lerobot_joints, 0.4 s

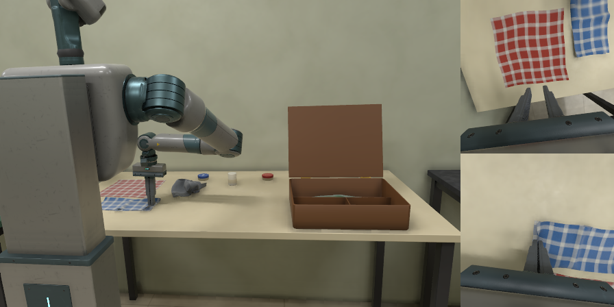R joints 62 20 -86 108 -117 90 88, 487 -8 15, 0 4 -100, 1 100 4, 2. L joints 91 38 -106 77 -85 75 -53, 708 294 123, 0 -2 -100, -100 2 0, 32. Torso joints 756. Base. Camera -842 -544 535, 96 14 -23, 13 -99 -4
{"right_j1.pos": 61.6, "right_j2.pos": 19.8, "right_j3.pos": -86.2, "right_j4.pos": 108.2, "right_j5.pos": -117.4, "right_j6.pos": 90.2, "right_j7.pos": 87.6, "right_grip.pos": 2, "left_j1.pos": 90.8, "left_j2.pos": 37.6, "left_j3.pos": -105.7, "left_j4.pos": 76.9, "left_j5.pos": -85.1, "left_j6.pos": 74.7, "left_j7.pos": -52.8, "left_grip.pos": 25, "t1.pos": 756.5, "forward.pos": 0.0, "left.pos": 0.0, "turn_left.pos": 0.0}

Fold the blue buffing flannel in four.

{"right_j1.pos": 61.4, "right_j2.pos": 19.4, "right_j3.pos": -86.3, "right_j4.pos": 107.9, "right_j5.pos": -117.5, "right_j6.pos": 90.2, "right_j7.pos": 87.9, "right_grip.pos": 0, "left_j1.pos": 90.8, "left_j2.pos": 37.6, "left_j3.pos": -105.7, "left_j4.pos": 76.9, "left_j5.pos": -85.1, "left_j6.pos": 74.7, "left_j7.pos": -52.8, "left_grip.pos": 25, "t1.pos": 756.2, "forward.pos": -0.1, "left.pos": -0.2, "turn_left.pos": 0.0}
